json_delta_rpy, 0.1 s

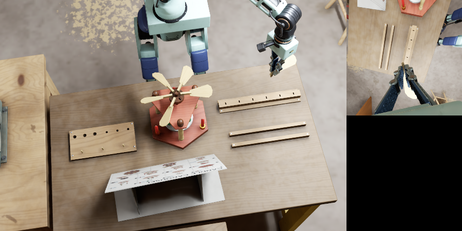R 452 345 261, 9 -1 -100, -88 -47 -7, 7. Base. Camera 1286 -96 1747, -43 2 -90, 14 99 -4

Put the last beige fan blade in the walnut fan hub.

{"arm": {"position": {"x": 4.7, "y": -26.4, "z": 4.3}, "rotation": {"roll": 0.2, "pitch": 0.4, "yaw": -6.0}, "grip": 0.00}}
